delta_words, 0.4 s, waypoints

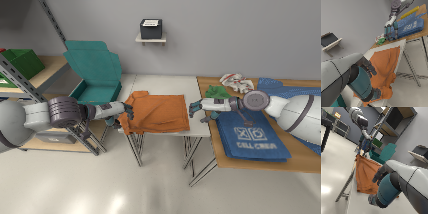R 198 503 379, -30 95 12, -88 -32 36, 42, tips 21 27 153, 30 90 154, 6 90 154. L -181 491 345, 15 97 17, -71 23 -67, 48, tips 21 -24 153, 30 -92 155, 6 -93 155. Base. Head 0 48. Camera 584, 0 74 67, 100 0 0

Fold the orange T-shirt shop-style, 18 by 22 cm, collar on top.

R left 20 down 4 near 16 tipnear 1 cw 26 tipright 2 open 1t500499500i500499501m500499500 L left 9 down 21 near 19 tipaway 5 ccw 12 tipright 5 open 3t500502500i500498500m500499500 B500500500
